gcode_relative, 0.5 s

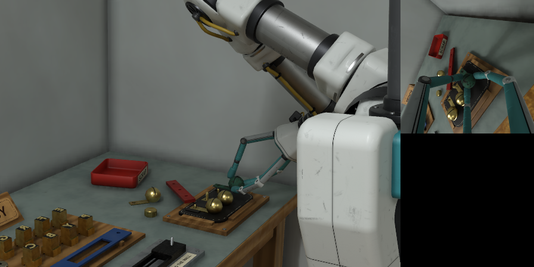R 502 -460 51, 73 9 -67, -67 -8 -74, 27, tips 0 -17 199, 19 11 199, -18 10 200. Base. Camera -208 690 534, 56 -79 -27, -81 -58 3

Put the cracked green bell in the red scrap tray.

G91 G1 X104.6 Y16.2 Z15.4 A1.1 B7.0 C-16.5 S11.7
